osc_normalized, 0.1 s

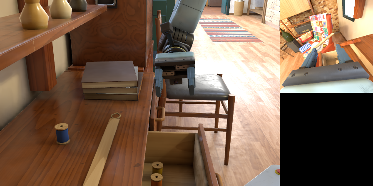R 207 730 168, -66 70 -27, 74 67 -9, 62. Camera -221 1196 399, 71 -60 -36, -65 -76 0

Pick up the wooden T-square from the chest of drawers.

[0.072, 0.104, -0.072, -0.038, -0.058, 0.029, -0.32]
